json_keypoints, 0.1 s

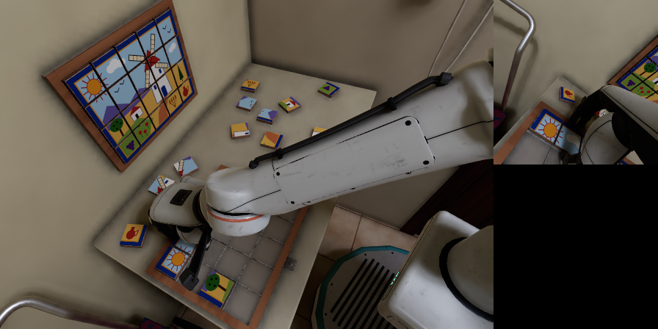R 579 371 880, 6 3 -100, 96 26 7, 61, tips 21 25 177, 34 108 178, 9 108 178, -14 58 87, -31 56 79. Base. Camera 291 413 1437, 46 -39 -79, -72 -69 -8
{"arm": {"points": [571.1, 367.8, 999.8, 539.6, 361.0, 877.3, 618.0, 382.0, 883.0], "thumb": [20.9, 25.4, 176.5], "index": [34.0, 108.1, 178.2], "middle": [9.2, 108.2, 177.7], "ring": [-14.1, 57.6, 87.0], "little": [-30.9, 56.4, 79.1]}, "base": [0.0, 0.0, 0.000]}

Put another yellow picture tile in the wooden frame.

{"arm": {"points": [580.6, 373.0, 1016.2, 542.0, 362.5, 895.1, 625.4, 385.7, 897.4], "thumb": [21.0, 22.5, 176.5], "index": [34.0, 110.3, 178.2], "middle": [9.1, 110.9, 177.7], "ring": [-14.2, 57.5, 89.3], "little": [-30.1, 55.4, 84.0]}, "base": [-0.2, -0.2, 0.000]}
